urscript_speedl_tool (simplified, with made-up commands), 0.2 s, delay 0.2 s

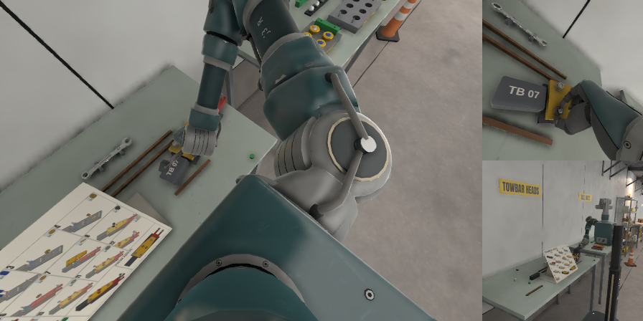R -185 573 261, 1 100 0, -70 0 72, 13, tips 15 27 124, 15 67 125, 6 44 74, -10 40 66, -22 39 60. Base. Head -49 69. Camera 638, 0 93 36, 100 0 0

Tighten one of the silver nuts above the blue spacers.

speedl(in_tool([0.007, 0.004, -0.002, 0.00, 0.00, 0.00]), a=5)
rq_move(220)
set_thumb([0.000, 0.000, 0.000])
set_index([0.000, 0.000, 0.000])
set_middle([0.000, 0.000, 0.000])
set_ring([0.000, 0.000, 0.000])
set_little([0.000, 0.000, 0.000])
set_base([0.000, 0.000, 0.00])
set_head([0.00, 0.00])
